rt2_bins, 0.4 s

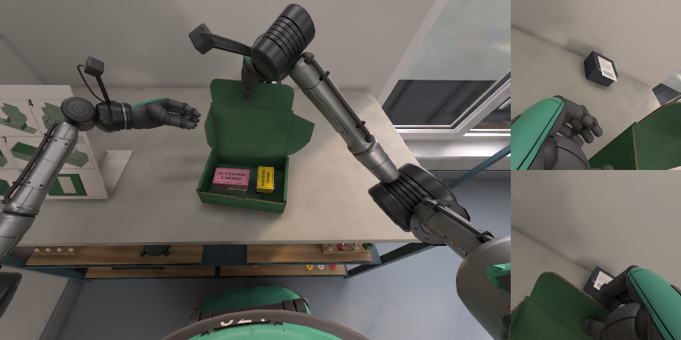R 554 -36 1031, 27 16 -95, 96 -9 26, 0, tips 16 40 124, 22 54 125, 3 51 125, -12 49 121, -27 53 108. L 554 108 959, -20 -92 -34, -96 13 23, 36, tips 15 -21 125, 21 -72 125, 4 -72 125, -12 -73 122, -28 -75 109. Base. Head -6 46. Camera 135 -9 1283, 60 -7 -80, -10 -99 1

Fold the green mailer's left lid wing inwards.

0 128 128 128 128 128 128 243 128 120 130 129 135 129 128 134 129 128 134 129 128 133 128 128 128 128 128 128 128 161 128 128 128 128 128 128 128 128 128 128 128 128 128 128 128 128 128 128 128 128
